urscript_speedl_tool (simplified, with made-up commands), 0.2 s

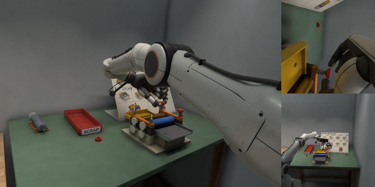R 131 209 799, 73 55 -42, 52 -4 85, 20, tips 24 37 155, 24 96 157, 9 62 105, -14 58 93, -31 55 84. Base. Camera 335, 2 20 98, 100 -8 0

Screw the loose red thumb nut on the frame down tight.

speedl(in_tool([-0.044, 0.002, -0.028, 0.00, 0.00, 0.00]), a=5)
rq_move(216)
set_thumb([0.000, 0.000, 0.000])
set_index([0.000, 0.000, 0.000])
set_middle([0.000, 0.000, 0.000])
set_ring([0.000, 0.000, 0.000])
set_little([0.000, 0.000, 0.000])
set_base([0.000, 0.000, 0.00])
